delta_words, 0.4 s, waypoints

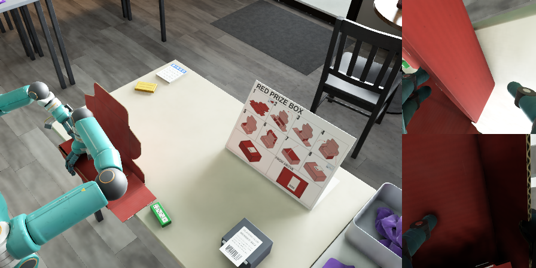R -417 1085 881, -13 99 -7, -83 -15 -53, 91, tips 0 -52 148, 12 54 147, -12 59 146. L -452 1057 1015, 64 72 -28, -18 49 85, 100, tips 0 59 146, 12 -59 147, -12 -58 147. Base. Camera 1913, 1 72 70, 100 -2 0

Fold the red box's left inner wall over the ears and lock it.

R left 2 down 15 near 4 tipnear 2 tipleft 2 close 1t500493494i500500500m500484502 L left 2 down 4 tipnear 1 ccw 1 tipleft 3 close 3t500500500i500508501m500500500 B500500500
